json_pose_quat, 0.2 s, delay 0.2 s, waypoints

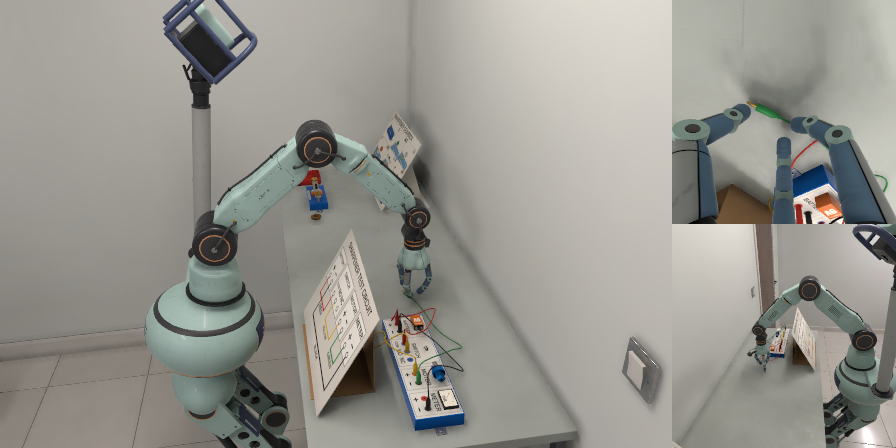R 523 -5 40, 0 0 -100, 38 -92 0, 40, tips 0 -50 147, 15 9 147, -15 8 147. Base. Camera 150 -1453 1054, 9 88 -47, 99 -13 -4
{"arm": {"position": [0.523, -0.005, 0.040], "rotation": [0.002, 0.981, 0.194, -0.003], "gripper": 0.040, "thumb": [0.000, -0.050, 0.147], "index": [0.015, 0.009, 0.147], "middle": [-0.015, 0.008, 0.147]}, "base": [0.000, 0.000, 0.000]}

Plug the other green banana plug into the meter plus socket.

{"arm": {"position": [0.523, -0.004, 0.030], "rotation": [0.002, 0.980, 0.200, 0.000], "index": [0.015, 0.008, 0.147]}, "base": [0.000, 0.001, 0.000]}
